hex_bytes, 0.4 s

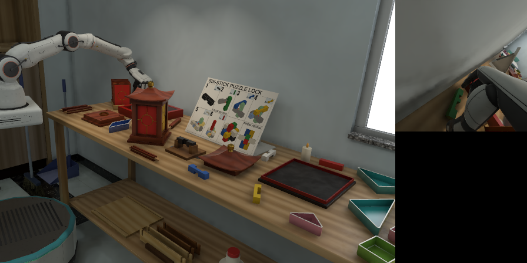R -315 544 2163, -4 100 -4, 94 2 -33, 73, tips 22 2 177, 22 130 178, 9 62 105, -14 57 94, -30 56 85. Base. Camera 585, 2 33 94, 100 -5 0

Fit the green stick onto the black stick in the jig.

8048038C680080080076C800800800800800800800800800800800800800800800800800800
